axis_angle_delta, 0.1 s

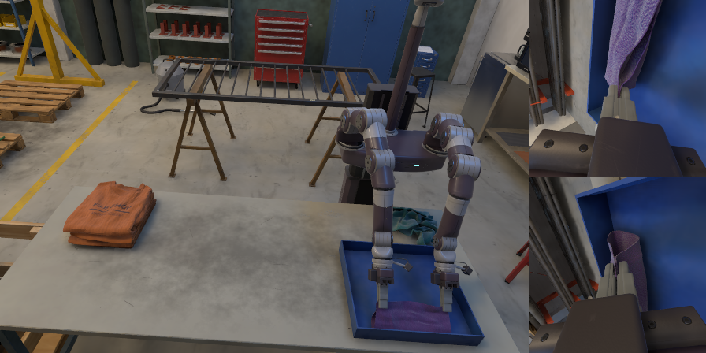R 651 -111 901, 72 1 -70, -70 0 -72, 6. L 645 113 895, 71 0 -70, -70 1 -71, 3. Base. Camera 1406 -533 1952, -81 -1 -58, -5 100 5

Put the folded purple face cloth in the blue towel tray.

right position: -2.0 0.0 -2.3; rotation: -0.31 -0.95 0.00 1.1; gripper: 0.0
left position: -2.1 -0.1 -2.2; rotation: -0.16 -0.99 0.00 1.5; gripper: 0.6
